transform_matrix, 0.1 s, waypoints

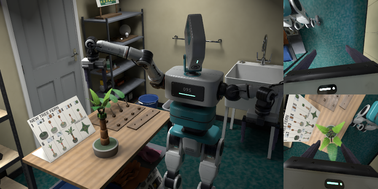R 411 -452 473, -4 -2 -100, -29 96 -1, 89. L 308 429 288, 0 0 -100, 0 100 0, 128. Base. Camera 1530 530 1069, -78 -47 -41, -50 86 -4
right matrix: -0.957 -0.286 -0.044 0.411 -0.285 0.958 -0.023 -0.452 0.048 -0.009 -0.999 0.473; gripper: 0.089
left matrix: -1.000 -0.001 0.001 0.308 -0.001 1.000 0.000 0.429 -0.001 -0.001 -1.000 0.288; gripper: 0.128
base: 0.000 0.000 0.000

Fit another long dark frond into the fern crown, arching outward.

right matrix: -0.991 0.131 -0.037 0.317 0.131 0.991 0.011 -0.512 0.039 0.006 -0.999 0.432; gripper: 0.090
left matrix: -1.000 -0.002 0.001 0.309 -0.002 1.000 0.000 0.429 -0.001 0.000 -1.000 0.288
base: 0.000 0.000 0.001
